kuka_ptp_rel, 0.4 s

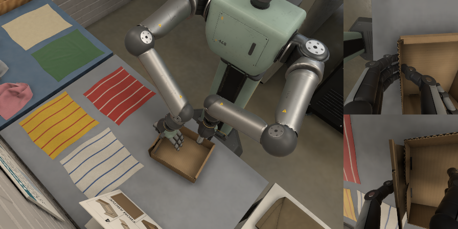R joints 96 3 -126 96 -70 7 84, 437 -89 60, -8 -28 -96, -13 95 -27, 96, tips 0 -11 144, 23 97 132, 0 102 129, -23 101 129. L joints 90 16 -122 123 -64 -19 14, 337 73 47, 4 1 -100, 100 0 4, 0, tips 0 8 143, 23 -9 146, 0 -7 146, -23 -4 145. Torso joints 788. Base. Camera 917 223 1202, -44 -25 -86, -61 78 8

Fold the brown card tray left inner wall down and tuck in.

R: PTP_REL {A1 0.74, A2 9.14, A3 2.32, A4 6.53, A5 6.79, A6 -4.52, A7 -1.90}
R: GRIP(92.9)
